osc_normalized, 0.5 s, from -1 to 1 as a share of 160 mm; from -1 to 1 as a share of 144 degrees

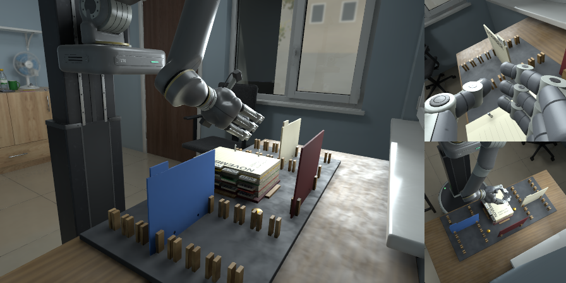R 482 149 187, 21 88 -42, 86 -37 -35, 11, tips 0 -18 176, 30 16 178, 0 16 178, -30 16 178. Base. Camera 827 -574 342, -52 81 -27, 84 55 4

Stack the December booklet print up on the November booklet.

[0.330, 0.414, -0.019, -0.096, -0.100, 0.115, 0.86, 0.000, 0.000, 0.000, 0.000, 0.000, 0.000, 0.000, 0.000, 0.000, 0.000, 0.000, 0.000, 0.000, 0.000, 0.000]
